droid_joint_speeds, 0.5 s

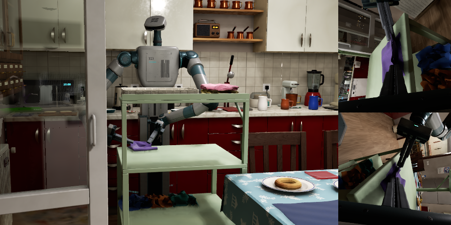R joints 0 41 -18 87 -66 66 -166, 467 -236 833, 16 93 -34, 40 26 88, 2. L joints 52 10 -125 108 -28 -77 40, 455 -123 827, 73 -51 -45, -57 -10 -82, 2. Torso joints 839. Base. Camera 2793 -467 1301, -97 20 -12, 20 98 1

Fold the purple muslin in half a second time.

[0.00, -0.01, 0.00, -0.03, 0.00, 0.01, -0.03, 0.99, 0.00, 0.00, 0.00, 0.00, 0.01, 0.00, -0.01, 1.00, 0.000, 0.000, 0.000, 0.000]
